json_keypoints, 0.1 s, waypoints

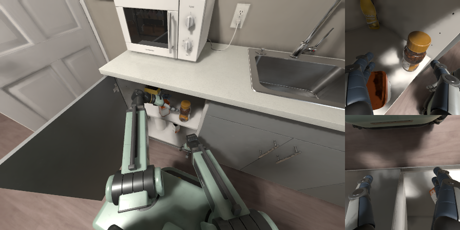R 403 35 370, 11 -4 -99, 0 100 -4, 126, tips 0 -75 146, 12 74 147, -12 74 147. L 555 242 681, 58 -62 -53, -71 -70 3, 123, tips 0 71 145, 12 -69 146, -12 -69 146. Camera 31 30 1237, 59 24 -77, 38 -93 0
{"right": {"points": [389.9, 40.1, 489.1, 403.0, -37.8, 372.8, 402.4, 108.2, 366.8], "thumb": [0.0, -74.9, 145.6], "index": [11.5, 73.6, 146.7], "middle": [-11.5, 73.6, 146.7]}, "left": {"points": [484.7, 315.6, 744.3, 504.2, 191.7, 683.0, 605.6, 291.8, 678.7], "thumb": [0.0, 71.0, 145.4], "index": [11.5, -68.7, 146.4], "middle": [-11.5, -68.7, 146.3]}}

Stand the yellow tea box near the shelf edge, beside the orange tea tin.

{"right": {"points": [389.7, 41.0, 489.1, 402.8, -37.2, 373.2, 401.8, 108.8, 366.6]}, "left": {"points": [499.9, 341.0, 747.4, 553.2, 226.6, 688.3, 623.0, 349.8, 682.7], "thumb": [0.0, 70.6, 145.3], "index": [11.5, -68.8, 146.3], "middle": [-11.5, -68.6, 146.1]}}
